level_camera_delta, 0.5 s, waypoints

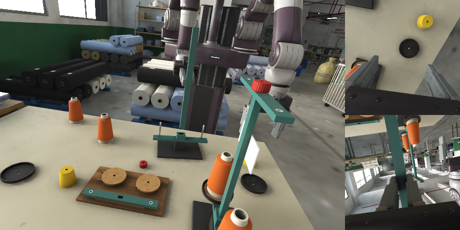R 73 170 665, 6 26 -96, 100 0 6, 20. L 295 262 505, 0 100 1, 100 0 4, 94. Base. Camera 460, 4 42 91, 99 -10 0

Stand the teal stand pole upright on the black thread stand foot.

R501518502500500500481 L526617489499510500500 B500500500
